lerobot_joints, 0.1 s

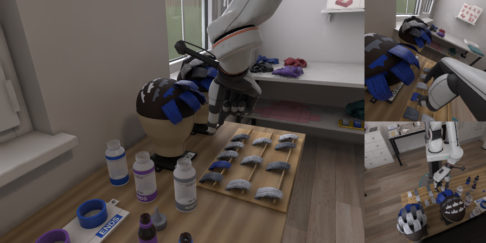R joints -14 20 127 -80 47 137, 581 -3 163, 24 7 -97, 27 -96 0, 26, tips 21 34 176, 21 100 178, 9 62 101, -14 57 91, -30 55 84. Torso joints 541. Base. Camera 189 511 449, 66 -64 -39, -71 -70 -4
{"j1.pos": -14.2, "j2.pos": 19.5, "j3.pos": 126.8, "j4.pos": -79.6, "j5.pos": 47.0, "j6.pos": 137.1, "grip.pos": 19, "thumb_x.pos": 20.8, "thumb_y.pos": 33.8, "thumb_z.pos": 176.2, "index_x.pos": 21.5, "index_y.pos": 100.2, "index_z.pos": 178.0, "middle_x.pos": 8.7, "middle_y.pos": 61.7, "middle_z.pos": 101.4, "ring_x.pos": -14.2, "ring_y.pos": 57.4, "ring_z.pos": 91.0, "little_x.pos": -30.4, "little_y.pos": 55.4, "little_z.pos": 83.8, "t1.pos": 540.6, "forward.pos": 0.0, "left.pos": 0.0, "turn_left.pos": 0.0}

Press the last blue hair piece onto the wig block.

{"j1.pos": -14.4, "j2.pos": 26.8, "j3.pos": 125.6, "j4.pos": -82.9, "j5.pos": 45.9, "j6.pos": 141.6, "grip.pos": 19, "thumb_x.pos": 21.0, "thumb_y.pos": 33.6, "thumb_z.pos": 176.2, "index_x.pos": 21.3, "index_y.pos": 99.7, "index_z.pos": 177.9, "middle_x.pos": 9.2, "middle_y.pos": 61.8, "middle_z.pos": 103.5, "ring_x.pos": -14.3, "ring_y.pos": 57.5, "ring_z.pos": 93.2, "little_x.pos": -29.5, "little_y.pos": 55.6, "little_z.pos": 84.3, "t1.pos": 540.6, "forward.pos": 0.0, "left.pos": 0.0, "turn_left.pos": 0.0}
